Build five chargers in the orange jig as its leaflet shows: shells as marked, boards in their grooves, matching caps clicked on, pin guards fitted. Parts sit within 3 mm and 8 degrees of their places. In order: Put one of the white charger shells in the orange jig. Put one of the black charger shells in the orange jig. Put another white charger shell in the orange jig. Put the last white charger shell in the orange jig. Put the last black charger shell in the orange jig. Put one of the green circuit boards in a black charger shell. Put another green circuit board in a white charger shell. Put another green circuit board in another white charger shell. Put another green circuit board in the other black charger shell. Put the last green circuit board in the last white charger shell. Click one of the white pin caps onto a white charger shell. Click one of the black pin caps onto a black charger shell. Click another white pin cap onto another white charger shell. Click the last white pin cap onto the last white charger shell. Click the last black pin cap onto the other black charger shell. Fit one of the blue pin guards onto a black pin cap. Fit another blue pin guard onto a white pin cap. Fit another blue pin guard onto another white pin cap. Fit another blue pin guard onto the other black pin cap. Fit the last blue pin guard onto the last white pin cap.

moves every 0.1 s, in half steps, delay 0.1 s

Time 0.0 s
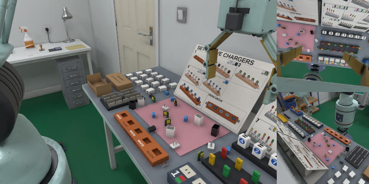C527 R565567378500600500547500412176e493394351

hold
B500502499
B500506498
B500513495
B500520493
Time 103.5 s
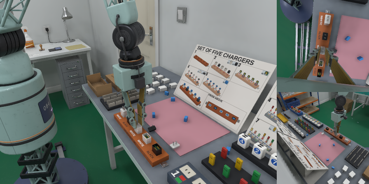C527 R493619417502600500588498548022e456422429

hold
R500504500
R500492500
R500490500
R500492500
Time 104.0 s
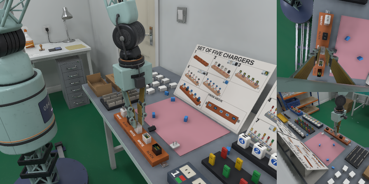C527 R493618417502600500588498548022e456422429

hold
hold
R500504500
R500510500500500500511
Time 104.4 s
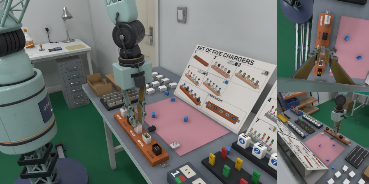C527 R493617417502600500588498548022e455421429

hold
hold
hold
hold
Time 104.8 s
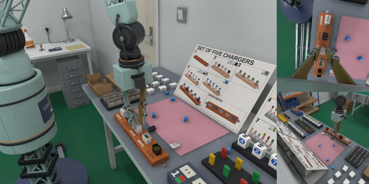C527 R493619417502600500588498548033e456422429

hold
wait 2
R507464496
R518432489500500500514
R542438471501498502500
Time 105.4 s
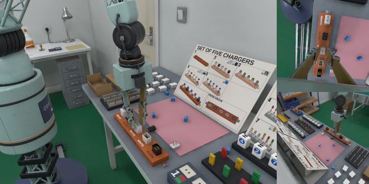C527 R493616417502600500588498548033e454420430

R574474454
R590512445501498502500
R588530445500498500500
R590542445499496498500
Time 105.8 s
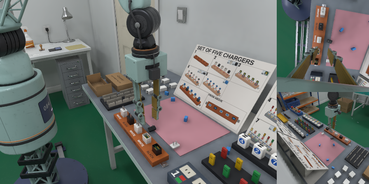C527 R506609409501600501587499549047e454420428

R586544446
R571544457
R553544468
R529528483496498495500
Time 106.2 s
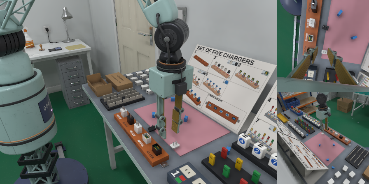C527 R524618398499600502586499550047e465434420

hold
hold
hold
R500518500
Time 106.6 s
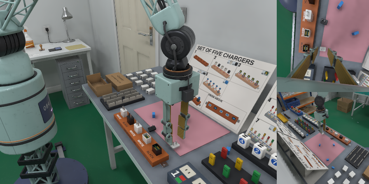C527 R528621396501600501586499551047e468437419

R498534501
R500538500
R500526500
R500512500
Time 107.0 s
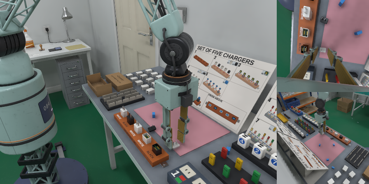C527 R528627396501600501586499551047e470441418

R500504500
hold
R500500500500500500460
R500500500500500500460
